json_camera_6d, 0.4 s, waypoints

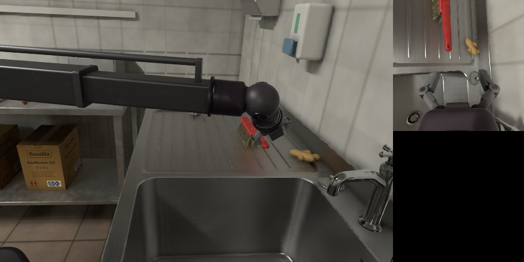R 203 10 715, 37 36 86, 85 -50 -16, 70. Camera 420, 4 -92 -40
{"arm": {"position": [0.203, 0.010, 0.715], "rotation": [-0.375, -0.785, 0.494, 0.850, -0.503, -0.155], "gripper": 0.070}}

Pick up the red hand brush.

{"arm": {"position": [0.200, 0.083, 0.751], "rotation": [-0.379, -0.789, 0.483, 0.845, -0.508, -0.167], "gripper": 0.070}}
